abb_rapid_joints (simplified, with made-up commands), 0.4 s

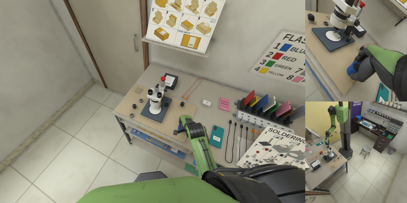R joints -14 10 115 -65 16, 408 -219 116, 0 0 -100, 98 -18 0, 32, tips 15 23 124, 23 70 125, 6 70 125, -10 42 56. Torso joints 917. Base. Camera 122 -8 822, 57 -6 -82, -11 -99 0
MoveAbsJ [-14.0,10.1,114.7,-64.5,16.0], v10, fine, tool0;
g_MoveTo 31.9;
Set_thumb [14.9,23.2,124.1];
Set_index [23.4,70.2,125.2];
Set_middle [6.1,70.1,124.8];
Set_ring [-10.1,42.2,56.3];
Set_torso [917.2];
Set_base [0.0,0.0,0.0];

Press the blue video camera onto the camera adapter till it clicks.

MoveAbsJ [-11.6,9.4,123.3,-75.1,14.9], v150, fine, tool0;
g_MoveTo 16.9;
Set_thumb [18.3,57.4,111.8];
Set_index [21.8,51.7,119.4];
Set_middle [5.8,53.6,118.3];
Set_ring [-10.0,41.8,57.1];
